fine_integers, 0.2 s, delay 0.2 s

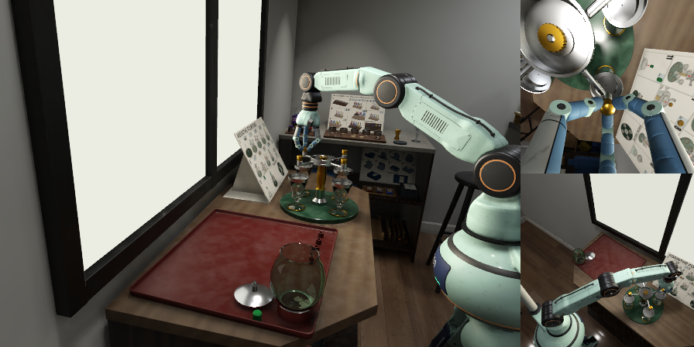R 558 -386 210, 2 2 -100, 96 -30 2, 14, tips 0 -15 143, 13 9 143, -13 8 144. Base. Camera 352 1049 562, 25 -92 -31, -96 -27 4
55829,-38592,21010,-25270,-18632,-433,1435,0,-1474,14322,1299,850,14309,-1299,800,14361,0,0,0

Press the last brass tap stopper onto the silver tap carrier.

55895,-38621,21205,-25207,-18583,-379,1456,0,761,12974,-1595,-865,12021,1699,-1012,11875,7,25,0
